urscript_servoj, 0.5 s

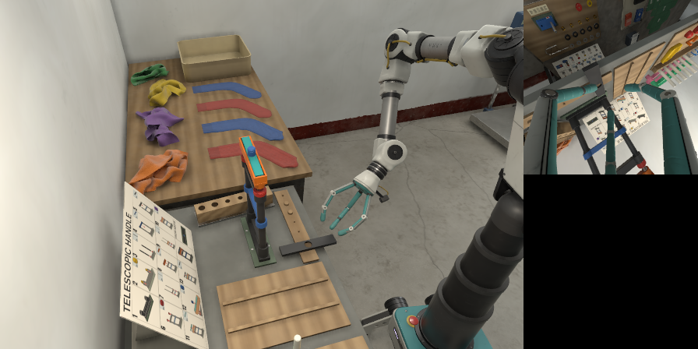R joints 51 72 -119 115 -64 -32 104, 410 -172 88, 68 46 -56, 24 59 77, 62, tips 0 -37 200, 32 19 200, -32 19 200. Torso joints 444. Base. Camera 681 567 951, -5 -76 -65, -100 9 -2
servoj([0.8909, 1.2494, -2.0851, 2.0129, -1.1246, -0.5643, 1.8180])
rq_move(165)
set_thumb([0.000, -0.037, 0.200])
set_index([0.032, 0.019, 0.200])
set_middle([-0.032, 0.019, 0.200])
set_torso([0.444])
set_base([0.000, 0.000, 0.0000])

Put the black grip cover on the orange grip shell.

servoj([1.3556, 1.1817, -2.4035, 2.1455, -0.2503, -0.4152, 0.9578])
rq_move(164)
set_index([0.032, 0.018, 0.200])
set_middle([-0.033, 0.019, 0.200])
set_torso([0.445])
set_base([0.000, 0.000, 0.0001])
